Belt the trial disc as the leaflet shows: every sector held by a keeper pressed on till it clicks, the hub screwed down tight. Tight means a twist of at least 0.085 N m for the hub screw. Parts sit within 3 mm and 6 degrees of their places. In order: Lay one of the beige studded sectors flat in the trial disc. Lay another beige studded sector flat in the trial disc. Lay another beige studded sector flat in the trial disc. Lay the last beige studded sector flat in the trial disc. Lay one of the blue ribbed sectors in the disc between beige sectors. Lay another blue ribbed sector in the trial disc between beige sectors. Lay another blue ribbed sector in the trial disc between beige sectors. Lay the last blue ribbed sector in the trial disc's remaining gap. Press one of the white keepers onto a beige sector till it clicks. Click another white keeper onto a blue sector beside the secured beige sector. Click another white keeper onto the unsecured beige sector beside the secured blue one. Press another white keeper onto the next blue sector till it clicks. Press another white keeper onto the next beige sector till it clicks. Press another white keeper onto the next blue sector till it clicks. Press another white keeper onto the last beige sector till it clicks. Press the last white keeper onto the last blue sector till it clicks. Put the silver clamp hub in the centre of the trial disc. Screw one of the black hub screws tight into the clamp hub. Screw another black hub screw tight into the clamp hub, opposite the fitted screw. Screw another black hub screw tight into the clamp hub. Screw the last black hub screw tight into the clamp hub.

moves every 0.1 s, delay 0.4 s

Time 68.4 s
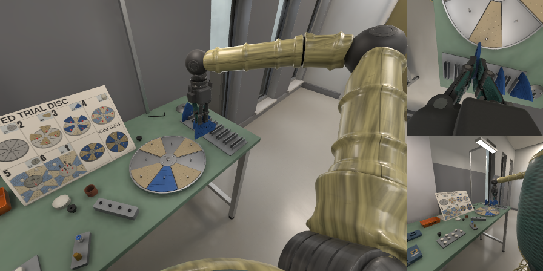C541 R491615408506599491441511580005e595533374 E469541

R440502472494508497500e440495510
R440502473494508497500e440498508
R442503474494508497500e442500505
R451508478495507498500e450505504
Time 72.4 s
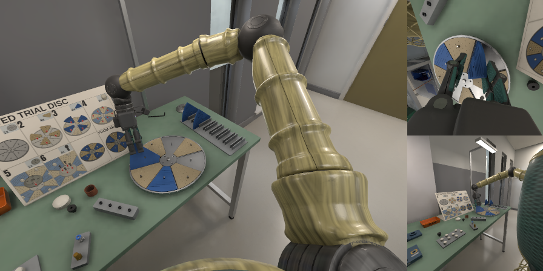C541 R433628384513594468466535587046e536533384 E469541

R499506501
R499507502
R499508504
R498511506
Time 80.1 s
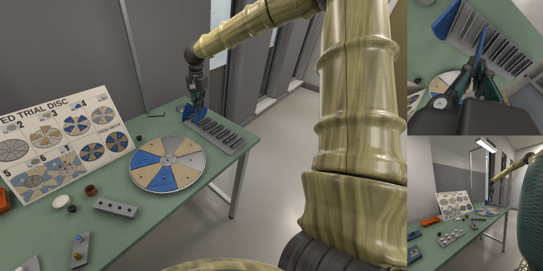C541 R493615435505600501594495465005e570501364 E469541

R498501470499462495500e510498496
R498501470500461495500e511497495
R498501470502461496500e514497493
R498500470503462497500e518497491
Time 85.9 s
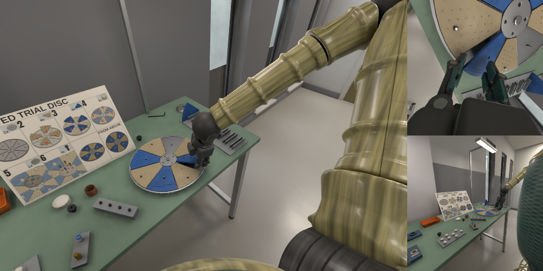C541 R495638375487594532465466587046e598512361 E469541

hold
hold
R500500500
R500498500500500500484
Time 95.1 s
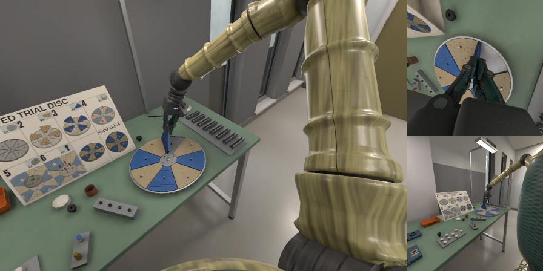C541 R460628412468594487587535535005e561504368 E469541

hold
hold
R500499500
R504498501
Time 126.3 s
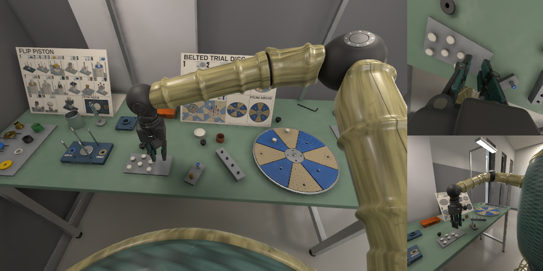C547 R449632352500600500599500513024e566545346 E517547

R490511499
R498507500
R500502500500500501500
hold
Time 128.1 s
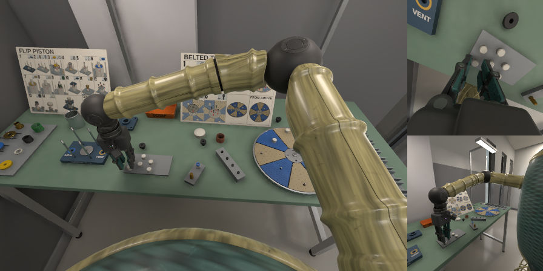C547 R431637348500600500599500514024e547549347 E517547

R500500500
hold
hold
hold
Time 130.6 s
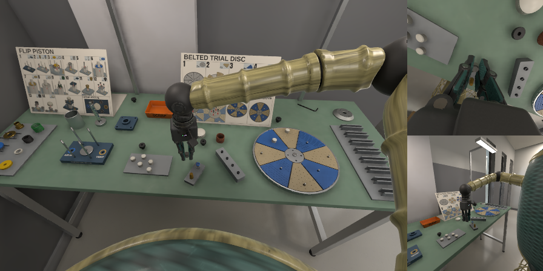C547 R491631356499600501599500514014e606543335 E517547

R563500508e549503465
R562500509e546504464
R562500509e543505463
R559500508e538504464
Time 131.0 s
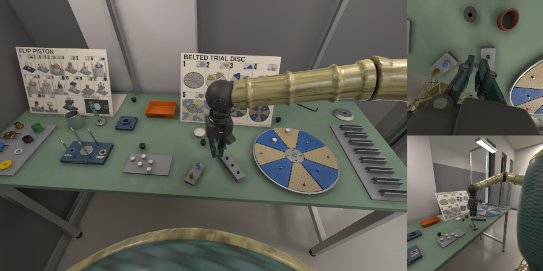C547 R519631359499600501599500514014e629544322 E517547

R553501506e531504468
R539505505
R521511503
R508511502
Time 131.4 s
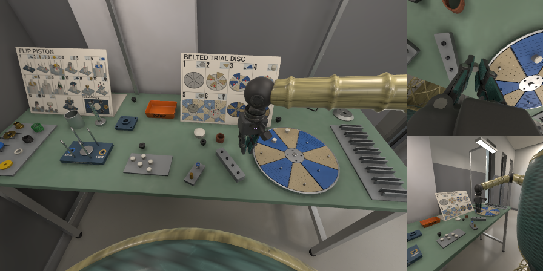C547 R545631363499600501599500514014e648547306 E517547

R501506501500500500500
hold
hold
hold
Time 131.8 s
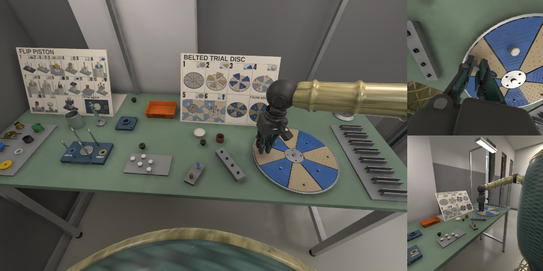C547 R557635364500600501599500514014e654549300 E517547

hold
hold
R499499500
hold
hold
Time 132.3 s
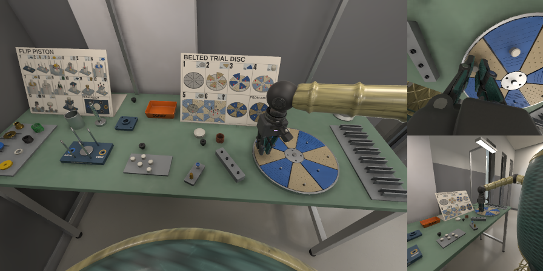C547 R557635364500600501599500514014e654549300 E517547

hold
R500501500
R500503500
R499505499
R499506499
R500505500
R500505500e500505501
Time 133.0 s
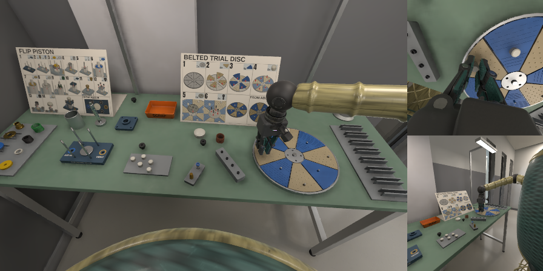C547 R557636364500600501599500514014e654549300 E517547

R500505500e500506501
R499507500e501507501
R499509500e499504502
R499509500e499504502
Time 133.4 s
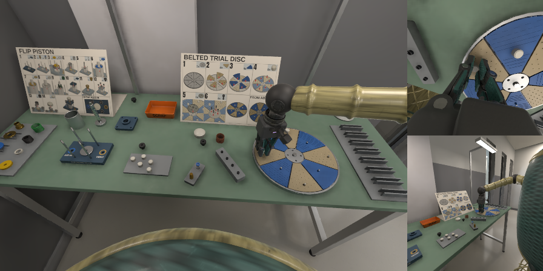C547 R557638364500600501599500514014e654550300 E517547

hold
hold
R499503500
R499501500
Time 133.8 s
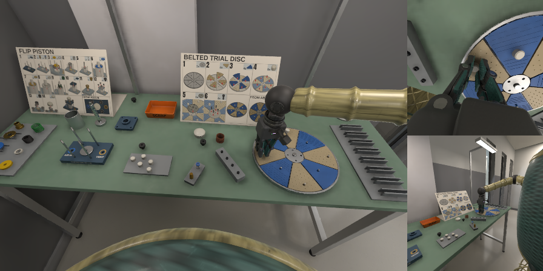C547 R557639364500600500599500514014e654551301 E517547

R499499500
hold
hold
R498499500500500500515
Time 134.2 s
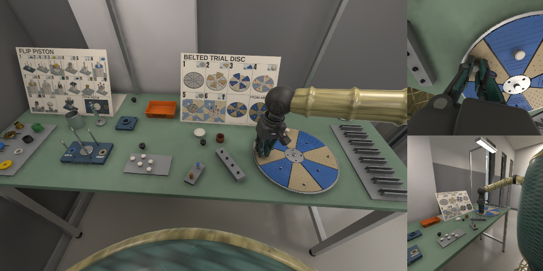C547 R557639364500600501599500514014e654551301 E517547

R498499500500500500510
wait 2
R500497500
R500490500
R493485499500499500500
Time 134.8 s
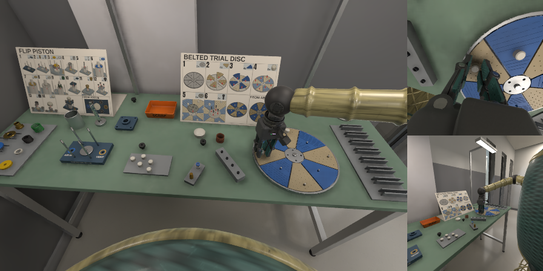C547 R556639364500600501599500514025e654551301 E517547

R477485498500497500500e488493512
R460489499500496500500e477494524
R447495499500495500500e466495534
R440498497500494500500e461495537
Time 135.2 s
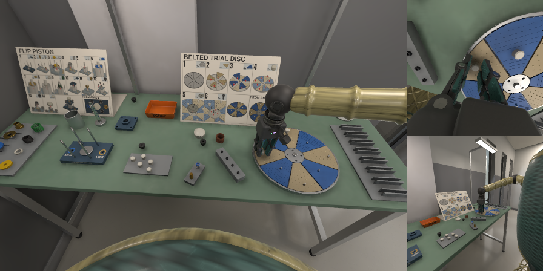C547 R556637364500600501599500514024e653549301 E517547

R439499496500494500500e456498538
R438499497500494500500e454499537
R439499497500493500500e454499534
R439500496500493500500e451499532
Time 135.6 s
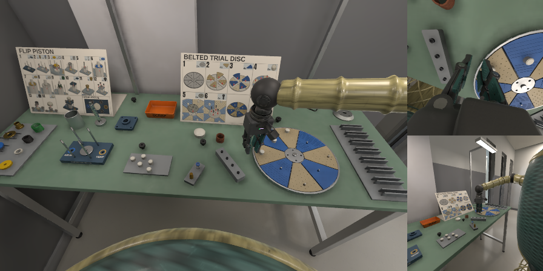C547 R538633363500600501598500520024e640546313 E517547

R439500497500494501500e451500529
R438500497500494501500e449501527
R438499497500494501500e447502525
R439499496500494501500e447503522
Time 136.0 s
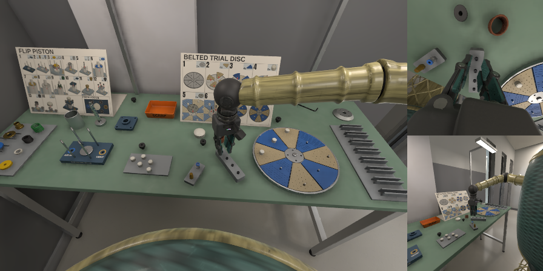C547 R512632362501600500596499530024e620545328 E517547

R439499496500494501500e445502519
R439500497501494500500e444504517
R439499498501494500500e445504514
R438499497500493501500e442506512
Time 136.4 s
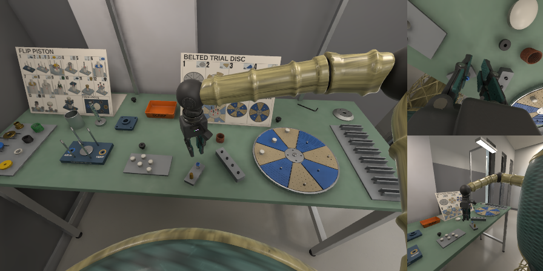C547 R485632360500600500592500538024e597546339 E517547

R439499497500493501500e443507509
R441500497501494501500e444507506
R448501497501495501500e451506503
R460504498500496501500e462506501
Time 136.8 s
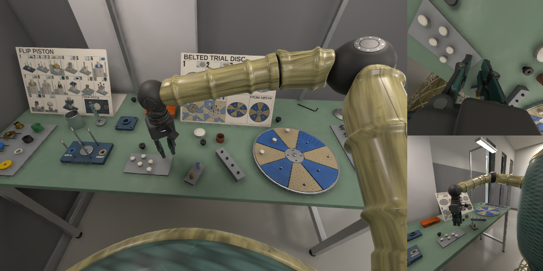C547 R456632359501600500588500548024e572548346 E517547

R478509499e478508501
R492511500501499501500e492507501
R499506501
hold
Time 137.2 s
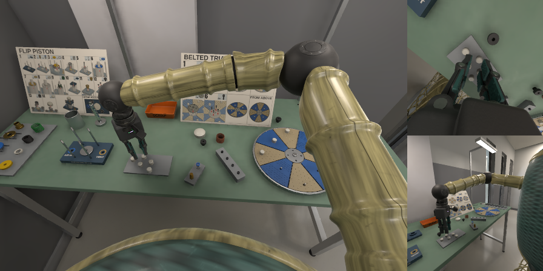C547 R435632357500600500584500554024e551550347 E517547

R500499500500500500500
R500500500
R500503500
R501509500
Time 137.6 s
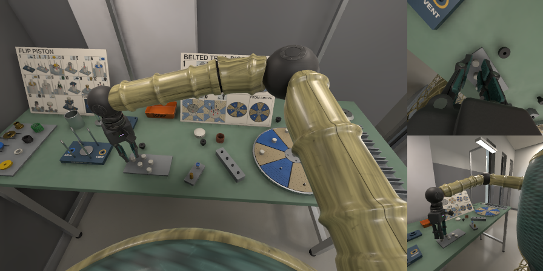C547 R431636357500600500583500555024e548552347 E517547

R501513500
R501515500e500510502
R500512500
R500506500
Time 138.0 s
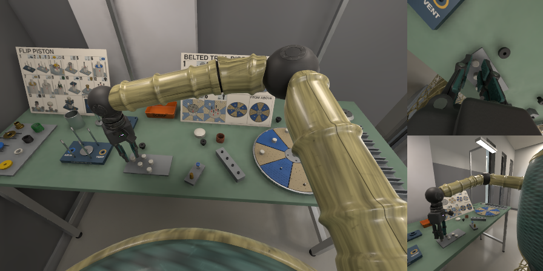C547 R431636357500600500583500555024e548553347 E517547

R500501500
hold
hold
hold
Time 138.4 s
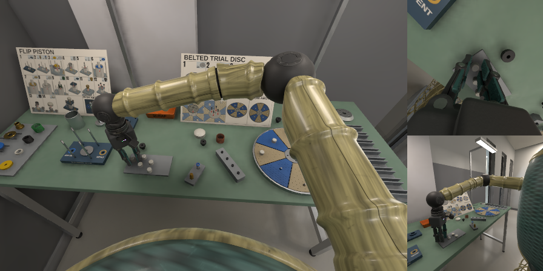C547 R431643357500600500583500555024e548556348 E517547

R500500499500500500476
hold
R500500500
hold
R500499500
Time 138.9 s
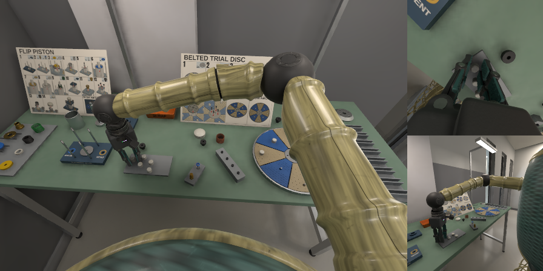C547 R431643357500600500583500555020e548556348 E517547

R500493500
R501485500
R509477499e511488498
R520474498e523487498
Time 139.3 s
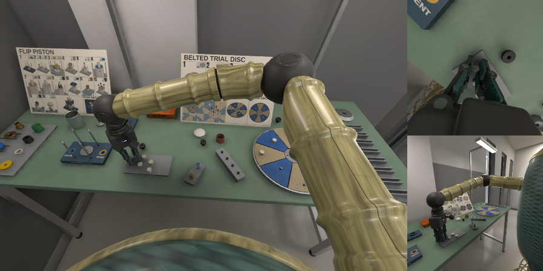C547 R431642357500600500583500555014e548556348 E517547

R538481497e539489498
R554491496e552490496
R562499495e559495494
R564501494e560496491
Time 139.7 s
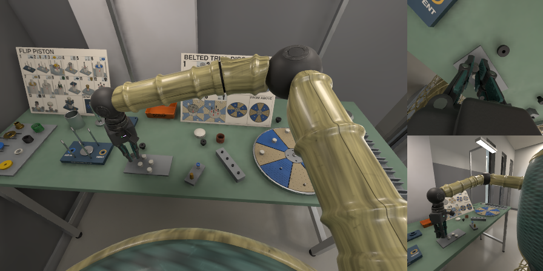C547 R436633357500600501583500555014e553550347 E517547

R564501494e560496488
R563500495e561495484
R564500495e560496481
R564501494e559498478
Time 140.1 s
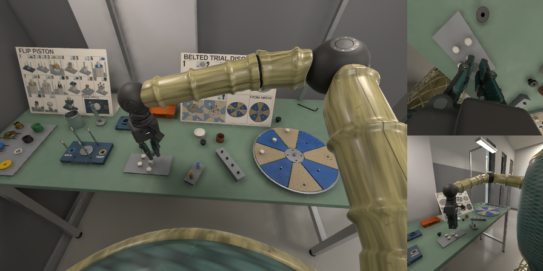C547 R463631355499600501583500555014e577547345 E517547

R564500494e558500475
R564500495e558499471
R564500495e557499468
R564501495e555501465
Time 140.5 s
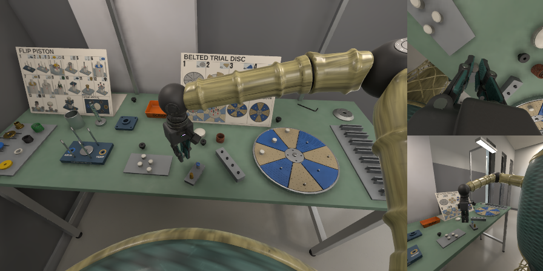C547 R487631353499600501583500555014e603546337 E517547

R564501495e555502461
R564501494e552503458
R564500494e550504455
R563500495e547505453
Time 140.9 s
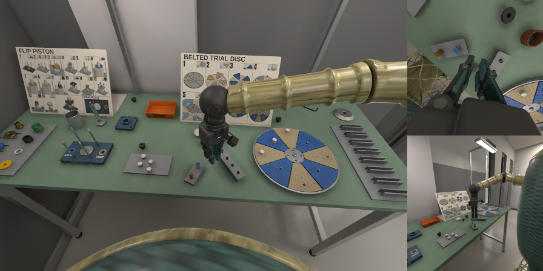C547 R514631351499600501583500555014e628546323 E517547

R563500495e544505451
R563501495e542507449
R559501495e535508452
R551503496
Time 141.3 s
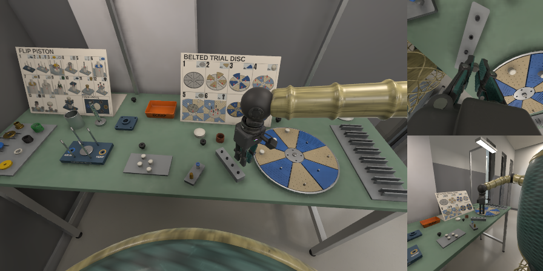C547 R541631349499600501583500555014e650547304 E517547

R534507497
R516512499
R505510500
hold
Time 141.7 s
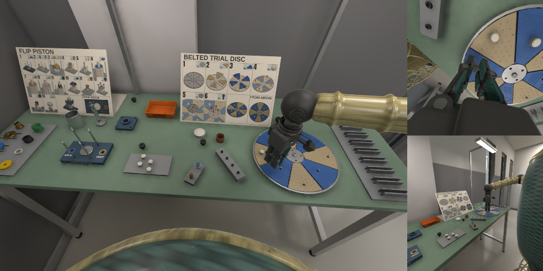C547 R566632347499600501583500555014e666551283 E517547

hold
R499500500
hold
hold
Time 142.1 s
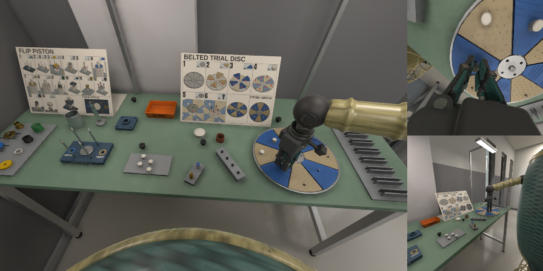C547 R571635346500600500583500555014e668552280 E517547

R500500500
R500502500
R500505500
R500506500
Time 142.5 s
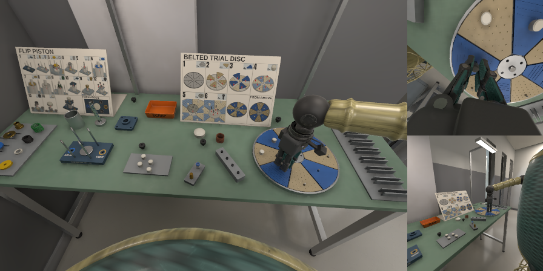C547 R571635347500600500583500555014e668552280 E517547

R500505500
R499505500e502506500
R499505501
R500505501
R500505500
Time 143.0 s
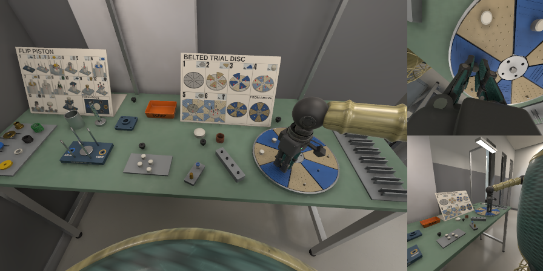C547 R571637347500600500583500555014e668553281 E517547

R499505500
hold
R500505500
R500504500
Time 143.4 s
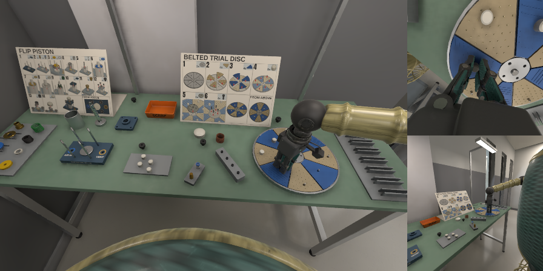C547 R571640347500600500583500555014e668555281 E517547

R500502500
R499500500
R499500500500500500500
hold
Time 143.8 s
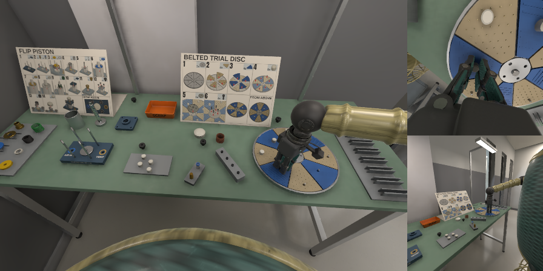C547 R571640347500600501583500555014e668555281 E517547

hold
R499499500500500500514
R499499500500500500510
hold
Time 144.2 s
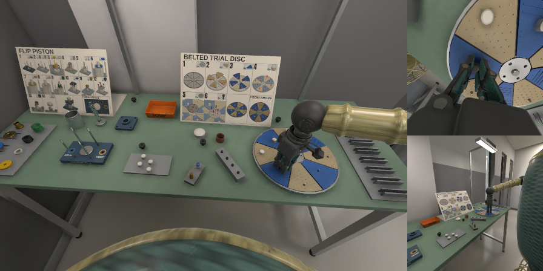C547 R571640347500600501583500555014e668554281 E517547

R500500500
R500498501
R500491500
R495484500500501500500
